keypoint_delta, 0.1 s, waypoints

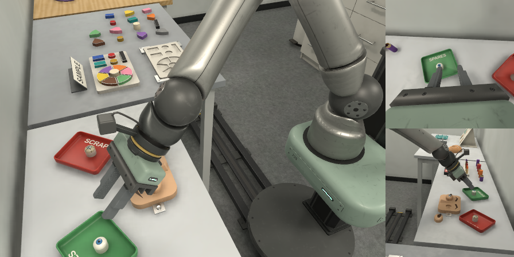R -157 437 279, -59 71 -37, -53 1 85, 38. Camera 513, 0 68 73, 100 0 0

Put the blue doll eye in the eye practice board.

R510516474506496491499496486
